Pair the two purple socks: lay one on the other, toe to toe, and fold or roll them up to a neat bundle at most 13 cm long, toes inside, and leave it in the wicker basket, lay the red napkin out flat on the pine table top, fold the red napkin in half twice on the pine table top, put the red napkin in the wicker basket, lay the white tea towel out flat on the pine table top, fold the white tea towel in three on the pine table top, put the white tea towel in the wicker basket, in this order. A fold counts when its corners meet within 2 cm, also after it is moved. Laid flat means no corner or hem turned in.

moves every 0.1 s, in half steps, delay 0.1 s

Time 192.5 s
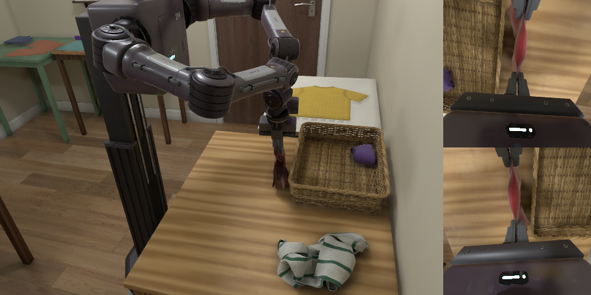C533 R537667497503599513597500475003e489581433 L544667525496599487403500525003e535572602

R485522506 L488522503
R471522509500502496500 L473522509500502496500
R463520510499502494500 L463520512497500492500
R457520511497500492500 L457520513497500492500
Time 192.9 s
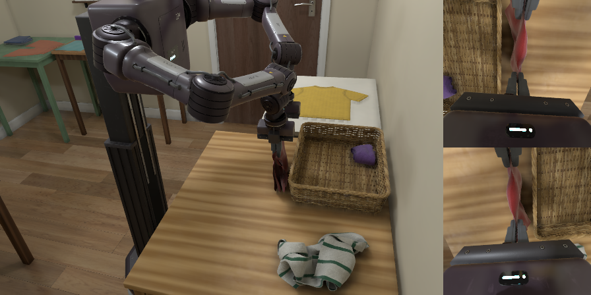C533 R534671498506599512595498469003e487584433 L543671525497599487405501531003e534574602

R455522513497500490500 L455524513497500490500
R455528515497500488500 L455528515497500488500
R451536513494500485500e489518495 L451534515494500485500
R447542516494500481500 L447542516494500481500
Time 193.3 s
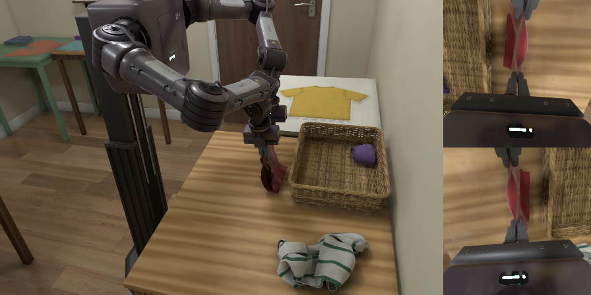C533 R525677501513599510595491469003e484588430 L534677528505599485405509531003e532578607

R446546518493500475500 L445548516491500475500e486530518
R444550518491500471500 L443550516491500471500
R446550518491500471500 L445548516491500471500
R449546515491500473500 L449546513491502473500
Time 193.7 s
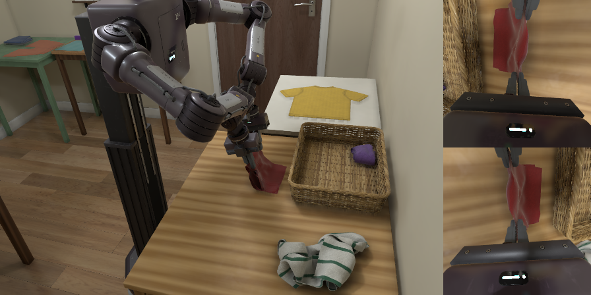C533 R513687505530595504591472470003e481595431 L522687532522595479408528529003e529585611

R453542513493500475500 L453542513491502477500e488532499
R457538513494500479500 L459538512492500479500e498528478
R465530510494500485500 L467532512494500483500e506524461
R473524507497500488500 L475524509497500486500e505524457
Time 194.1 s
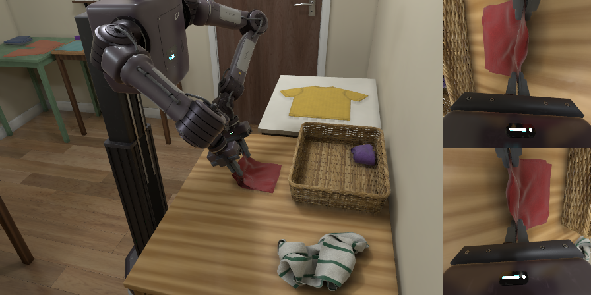C533 R503697508547588498584454473003e481601436 L511697535538589474415545527003e526593610

R482516504499500490500 L482516504497500490500e503522468
R488510503499500494500 L488508501497500494500e502514478
L494504501e501506490
R496502498 Le500502498
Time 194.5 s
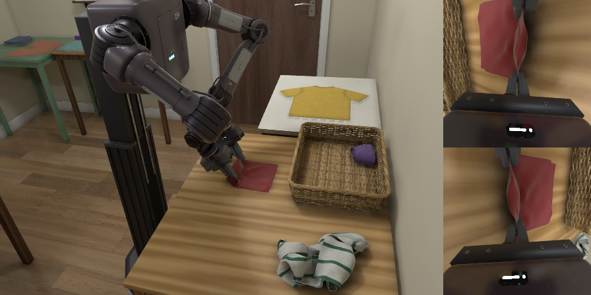C533 R499701509554584497581447473003e485602442 L508701537545585472419552527003e528597603

hold
hold
hold
R498502500500500500521 L498500500500500500521
hold
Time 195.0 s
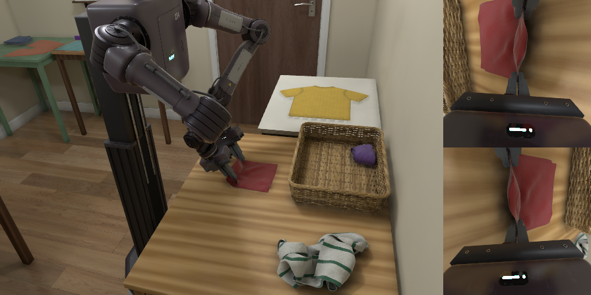C533 R499701509554584497581447474003e485602442 L507701537545585472419552526003e528597602

R498502500500500502500
hold
hold
R496500500
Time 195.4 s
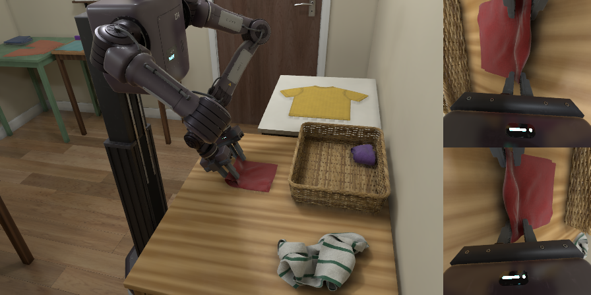C533 R499701509554584496581447474024e485602442 L507702537545585472419552526019e528597602

R492498501 L492496501e495504509
R484492504 L486490503e491508513
R479484506 L479484506e488510519
R473478509 L471480507e482518522
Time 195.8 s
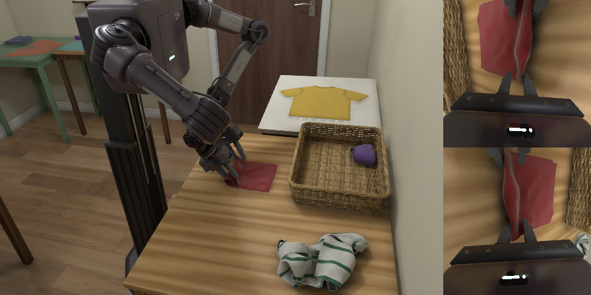C533 R497701510553584497581448474024e484603442 L506701537545585472419552526024e527598603

R467476510 L467476510e478522524
R465476510500500502500 L465474512500500502500e478520522
R471476509503500506504 L469476507501500506504e474510543
R483478506507500513500 L478478502501500514500e455498585
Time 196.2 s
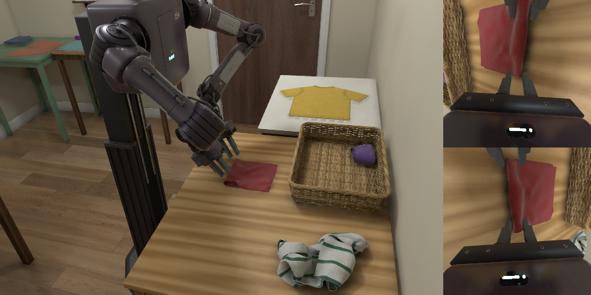C533 R491696512553585497581448473024e480606439 L500696539544585472418551527024e523602608

R492482503510498519508 L489482495502500520508e441490603
R500488500508498519500 L500488496504500522500e439490589
R504492500508500519500 L504492498504502522500e448496562
R506494497510500519505 L506492501504502520505e460504538
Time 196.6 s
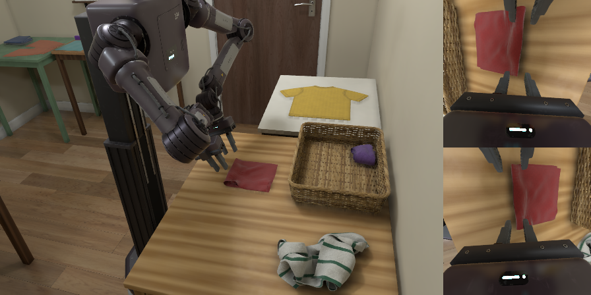C533 R489692513542591502587460472032e471610432 L497692539532591474412539527032e512601626

R506492495510500519500 L506492501504502522500
R508492497510500521500 L506494501505502526500
R508492497511498525504 L508494499507502527504
R508492497511498527500 L508492497507502529500
